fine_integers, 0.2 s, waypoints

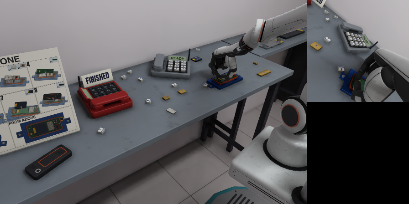R 459 -149 38, 1 -1 -100, 99 -15 1, 0, tips 24 53 155, 27 78 158, 9 64 89, -15 61 80, -31 60 72. Base. Camera -55 822 616, 57 -59 -56, -71 -71 2
45901,-14895,3811,23736,20420,-23,0,2413,5308,15487,2672,7779,15754,931,6438,8892,-1478,6108,7956,-3141,5952,7249,0,0,0

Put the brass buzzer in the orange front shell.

45826,-14585,3187,23737,20426,-22,0,2600,6254,15058,2767,6934,15224,934,6441,8883,-1513,6158,7915,-3075,5943,7250,2,7,1
